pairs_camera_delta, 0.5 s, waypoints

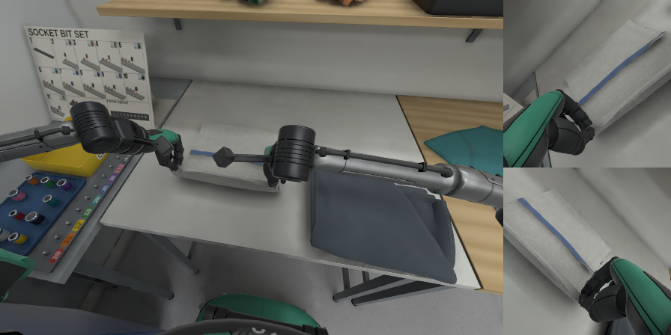R 49 34 490, 2 67 75, 3 -75 67, 0, tips 17 44 122, 17 58 126, 4 56 124, -13 51 122, -28 54 109. L -197 -4 527, 0 66 75, -31 71 -63, 0, tips 16 -44 122, 16 -59 125, 4 -58 125, -12 -53 122, -28 -56 109. Base. Head 10 45. Camera 1286, -2 -61 -79

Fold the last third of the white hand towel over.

R: position x=+7 y=-48 z=-1 rotation rx=-3.9 ry=+0.0 rz=+0.0 thumb thumb_x=+4 thumb_y=+30 thumb_z=-18 index index_x=+3 index_y=-21 index_z=-9 middle middle_x=+1 middle_y=-8 middle_z=-4 ring ring_x=+0 ring_y=+0 ring_z=+0 little little_x=+0 little_y=+0 little_z=+0 | L: position x=+6 y=-51 z=+0 rotation rx=-3.4 ry=-0.8 rz=+0.7 thumb thumb_x=+5 thumb_y=-30 thumb_z=-17 index index_x=+3 index_y=+21 index_z=-9 middle middle_x=+1 middle_y=+10 middle_z=-4 ring ring_x=+0 ring_y=+0 ring_z=+0 little little_x=+0 little_y=+1 little_z=+0 | base forward=+0 left=+0 turn_left=+0.0
